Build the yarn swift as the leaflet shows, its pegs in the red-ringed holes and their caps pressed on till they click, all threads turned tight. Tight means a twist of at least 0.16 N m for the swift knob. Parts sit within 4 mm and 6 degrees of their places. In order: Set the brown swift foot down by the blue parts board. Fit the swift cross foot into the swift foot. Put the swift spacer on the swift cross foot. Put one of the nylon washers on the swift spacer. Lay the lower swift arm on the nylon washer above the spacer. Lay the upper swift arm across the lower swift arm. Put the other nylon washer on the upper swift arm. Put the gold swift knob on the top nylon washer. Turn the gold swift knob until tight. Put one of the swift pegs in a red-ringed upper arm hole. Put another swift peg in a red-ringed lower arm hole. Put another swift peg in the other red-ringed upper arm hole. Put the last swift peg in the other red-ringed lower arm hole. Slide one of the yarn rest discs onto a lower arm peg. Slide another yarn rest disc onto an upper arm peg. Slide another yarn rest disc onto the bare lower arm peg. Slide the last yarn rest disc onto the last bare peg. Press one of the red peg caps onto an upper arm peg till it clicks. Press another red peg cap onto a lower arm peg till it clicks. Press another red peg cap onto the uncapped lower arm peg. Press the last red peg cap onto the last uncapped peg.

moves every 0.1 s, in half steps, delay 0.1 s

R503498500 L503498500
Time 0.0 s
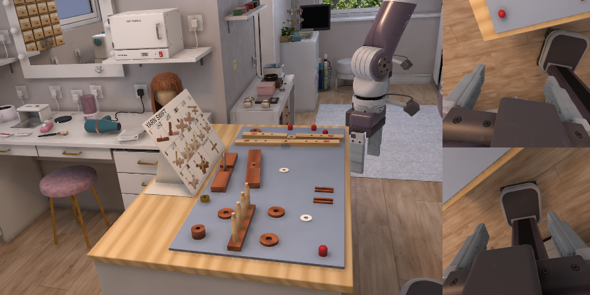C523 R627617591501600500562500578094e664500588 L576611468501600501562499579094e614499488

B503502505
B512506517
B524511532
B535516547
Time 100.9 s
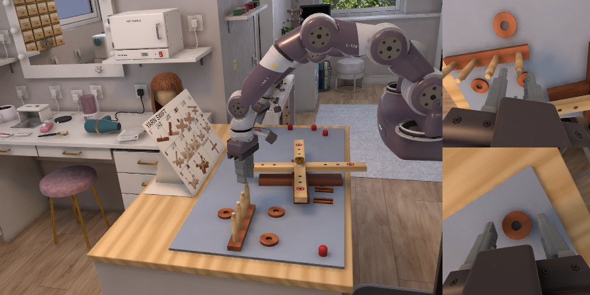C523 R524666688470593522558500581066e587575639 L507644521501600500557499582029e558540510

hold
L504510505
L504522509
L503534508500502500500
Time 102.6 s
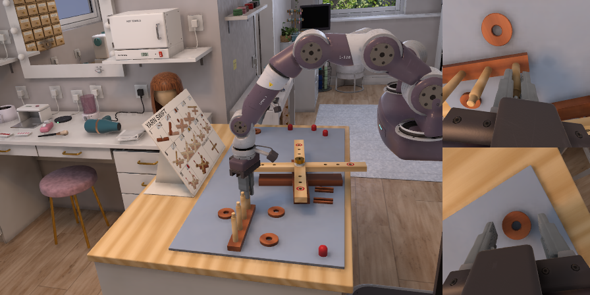C523 R524666688470593522558500581066e587575639 L507659522501600500558500582014e554550512

L502474499
L506458501
L514448502500498500500
L532446509500496497500
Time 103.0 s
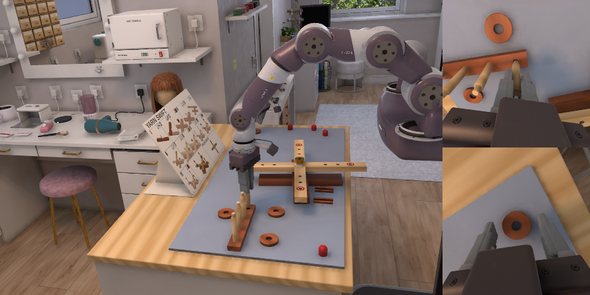C523 R524666688471593522558500581066e587575639 L508653522500600500558500582014e555546512

L555448521502494499500
L577454530500492500500
L593462536499490498500
L600470538500488497500
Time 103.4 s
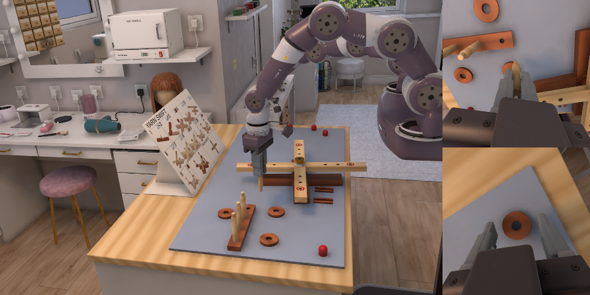C523 R524666688471593522558500581066e587575639 L521642528500600499553501585014e564534514

L600476538500488497500
L601480540500490497500
L601484540503490498500
L601486540503488498500
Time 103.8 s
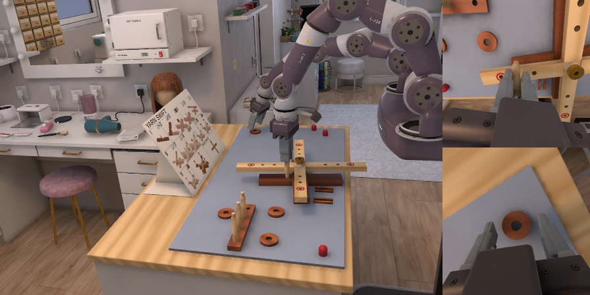C523 R524666688471593522558500581066e587575639 L542637536500600499546501589014e578524518

L601488540500488497500
L604492540500488497500
L604494540500488497500
L604494540502490496500
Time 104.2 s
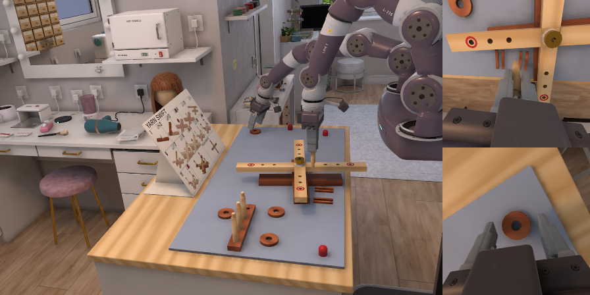C523 R524666688471593522558500581066e587576639 L564635545500600499538501593014e591518522

L604496540503490498500
L600500538503488498500
L592502534502490496500
L577502527502492496500
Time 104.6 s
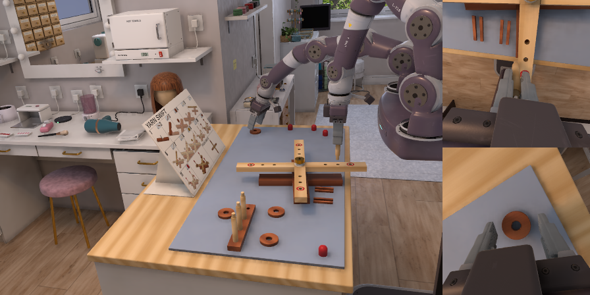C523 R524666688470593522558500581066e587576639 L585635553500600499530501595014e603515526

L555502521500494497500
L534502512500496497500
L515502504
hold
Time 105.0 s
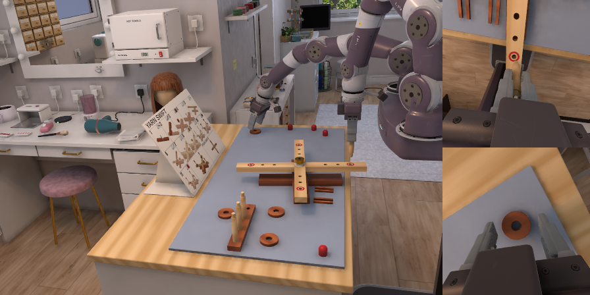C523 R524666688470593522558500581066e587576639 L596635557501600499527501596014e608515529

hold
hold
L502498499501494502500
L500498497501486502500
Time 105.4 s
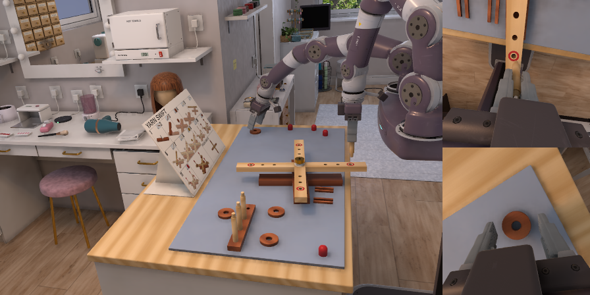C523 R524666688470593522558500581066e587576639 L596635557501600499526500597014e608515529

L502498496500480500500
L501500494500472500500
L499500496500466500500
L500498497500464500500
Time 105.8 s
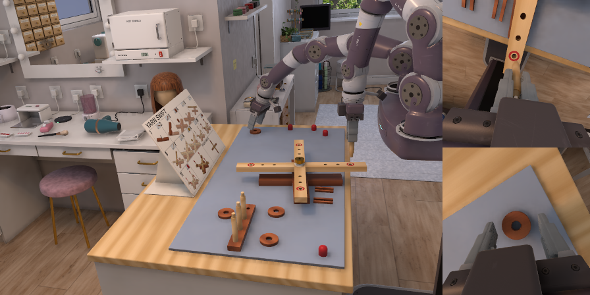C523 R524666688470593522558500581066e587576639 L595635557501600500508500600014e608515529

L500498497500464500500
L499498496500464500500
L499498496500464500500
L499498496500464500500
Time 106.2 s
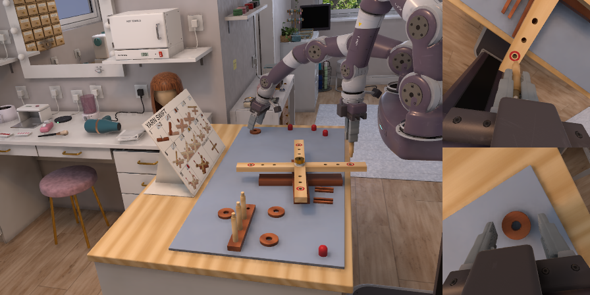C523 R524666688470593522558500581066e587576639 L595635557501600500480501598014e608515529

L499500496500464500500
L501500494500462500500
L502498496500462500500
L500498497500464500500
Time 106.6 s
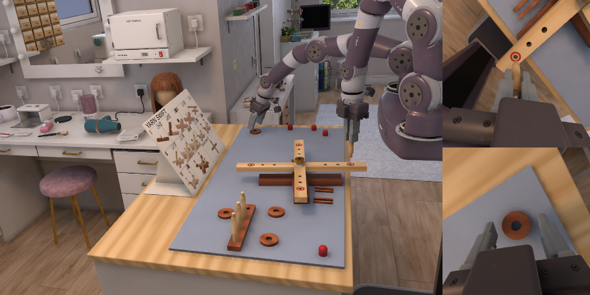C523 R524667688470593522558500581066e587576639 L595635556501600500453501588014e608515529

L499498496500468500500
L499500496501470502500
L500500497501476502500
L500498497500484500500
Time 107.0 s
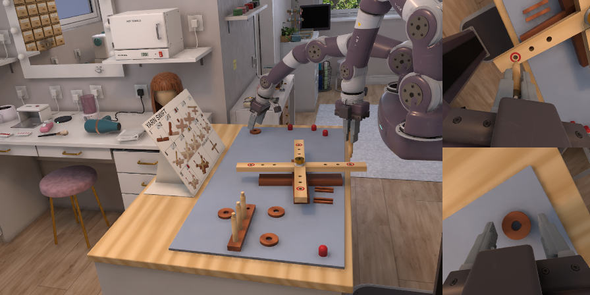C523 R524666688470593522558500581066e587576639 L594635556501600500433501574014e608515528

hold
hold
hold
L502510496
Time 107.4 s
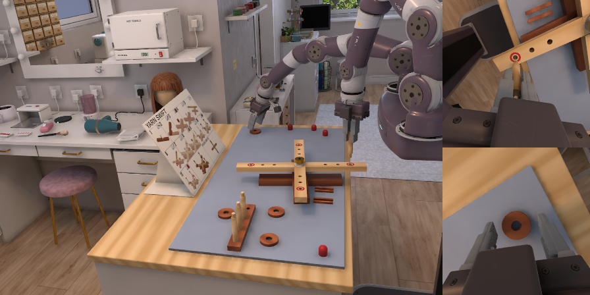C523 R524666688470593522558500581066e587576639 L594635556501600500430501571014e608515528

L504522495
L502526496
L502528496
L502526496
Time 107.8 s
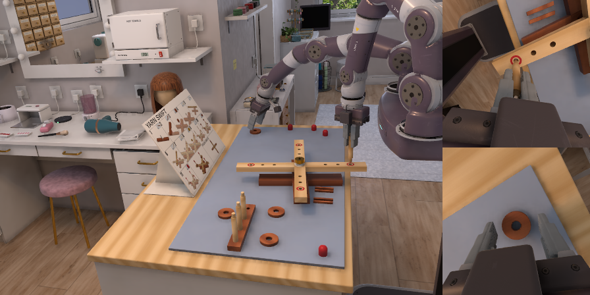C523 R524666688470593522558500581066e587576639 L594640556501600499430501571014e606518531

L502524499
L502518499
L503512498
L500506497
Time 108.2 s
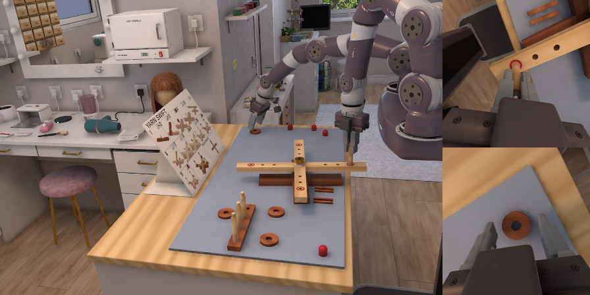C523 R524667688470593522558500581066e587576639 L595645556501600499430501571014e604521535

L500502497
hold
hold
L502498499500498500512
hold
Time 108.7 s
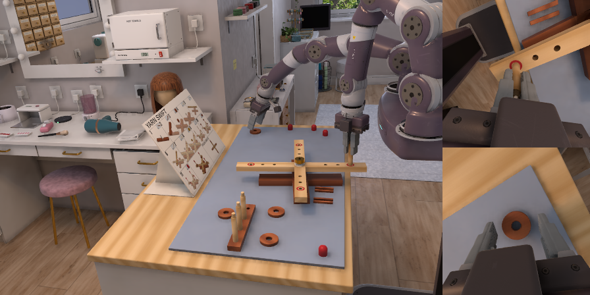C523 R524666688470593522558500581066e587576639 L595646556501600500430501571014e604522536

hold
hold
L502490496
L502474496
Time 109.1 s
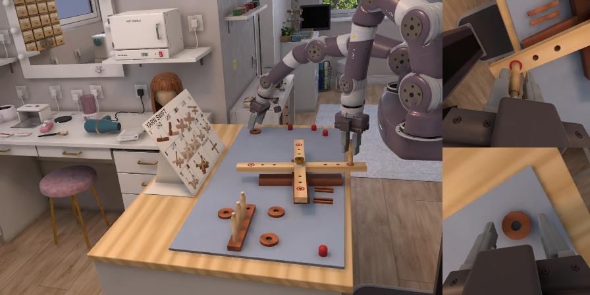C523 R524666688470593522558500581066e587576639 L595646556501600500429501571026e604522536

L500458497
L500442497
L499442496500502500500
L491454492498504501500
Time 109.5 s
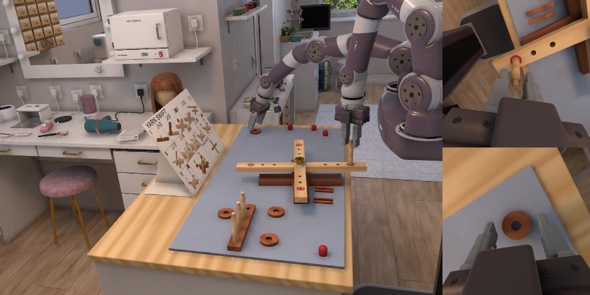C523 R524667688470593522558500581066e587576639 L594637556501600500429501571026e607516529

L475468483498508501503
L451480471500516500500
L430490459500522500500
L416496453498528501500
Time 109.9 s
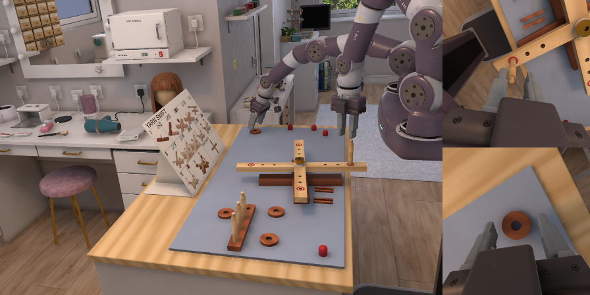C523 R524666688470593522558500581066e587576639 L589630552501600500434500576029e607512523

L409500448498530501500
L408504446498530501500
L408508446497530502500
L408512446498532504500
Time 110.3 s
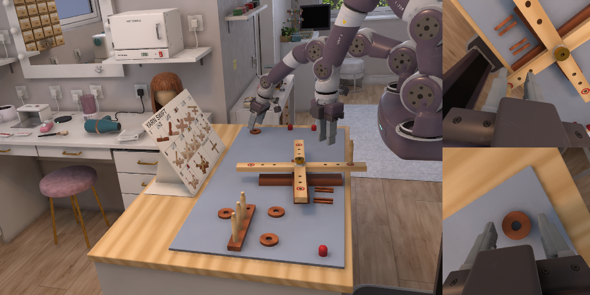C523 R524667688470593522558500581066e587576639 L570630543502600501452500588029e597513519

L407514444500532503500
L407514444498530501500
L405516446497530502500
L408518446498530504500
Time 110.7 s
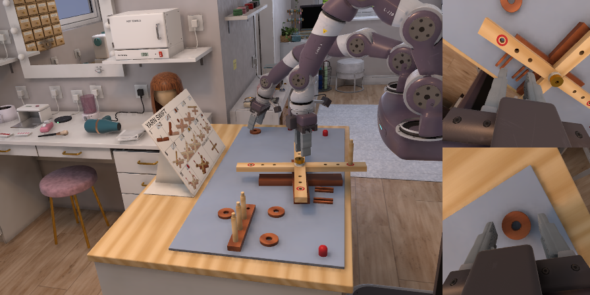C523 R524666688470593522558500581066e587576639 L549632532502600501474500597029e585518515

L408518446500530503500
L409518448500530503500
L409520448498532501500
L409522448498532501500
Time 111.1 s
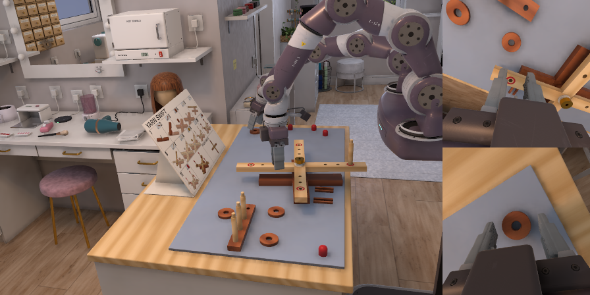C523 R524666688470593522558500581066e587575639 L529636521502600501496499600029e572525510

L413524450500528503500
L421524454500526503500
L437520462500522503500
L454516472500516503500
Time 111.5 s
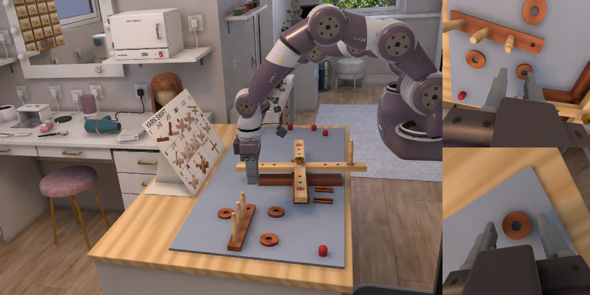C523 R524666688470593522558500581066e587575639 L510641511502600500518499598029e560536505

L473510483500508503500
hold
hold
L502498499498500501500
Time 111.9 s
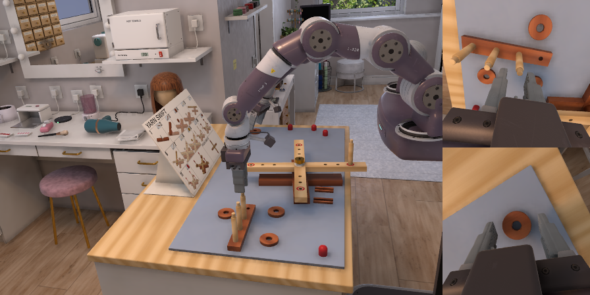C523 R524666688470593522558500581066e587575639 L503644507502600500526499597029e556542503

hold
hold
L504510505
L506522511
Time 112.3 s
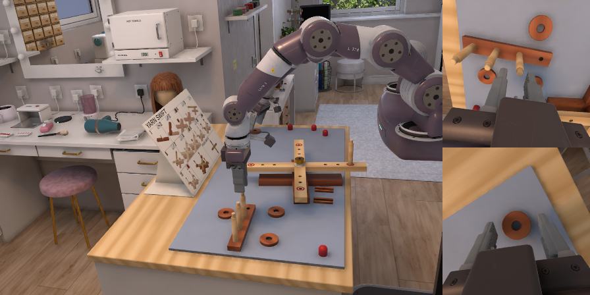C523 R524666688470593522558500581066e587575639 L503644507501600500526500597029e556541503

L504536509
L502546503500502500500
L502546499
L503540498
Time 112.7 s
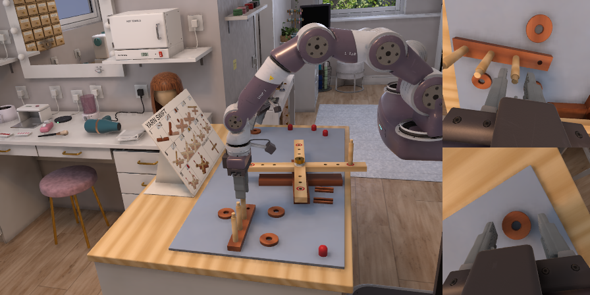C523 R524666688470593522558500581066e587575639 L504651509501600500526500597029e554546504

L503530498
L502518499
L502508499
hold
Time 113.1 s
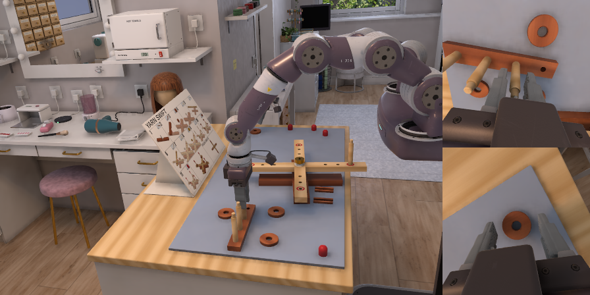C523 R524666688470593522558500581066e587575639 L504659509502600500526500596029e552551504

hold
L502498499501500502471
hold
hold
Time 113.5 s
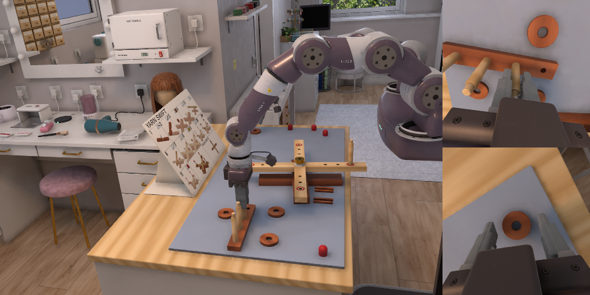C523 R524666688470593522558500581066e587575639 L504659509501600500526500596014e552551504

hold
L502494499
L502480499
L502466499
L508454501
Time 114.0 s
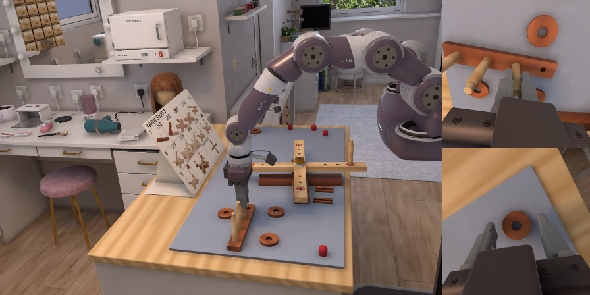C523 R524666688471593522558500581066e587575639 L504657509501600500526500596014e552550504

L518448504
L544448512
L568452522
L587458527
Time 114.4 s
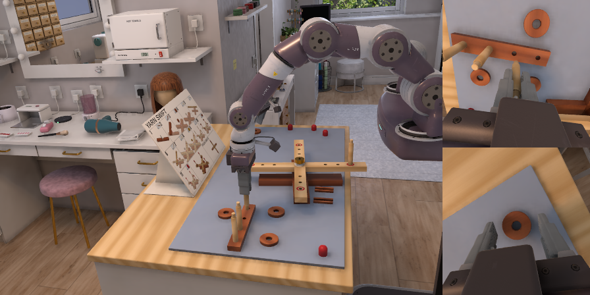C523 R524666688471593522558500581066e587575639 L508647510500600500526500596014e558540505

L597464530
L600470531
L600474531
L594480530
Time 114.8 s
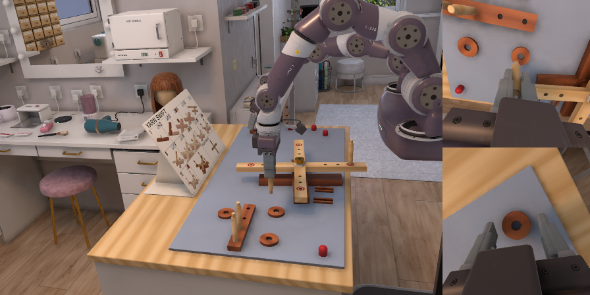C523 R524666688470593522558500581066e587575639 L528639517500600500526500596014e571527508

L585484527
L566490519
L546494511
L525498507
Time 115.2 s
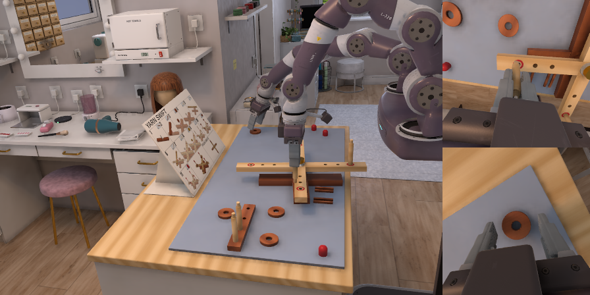C523 R524666688470593522558500581066e587576639 L545635522500600499526501596014e582519511

L508498501
hold
hold
L500510497
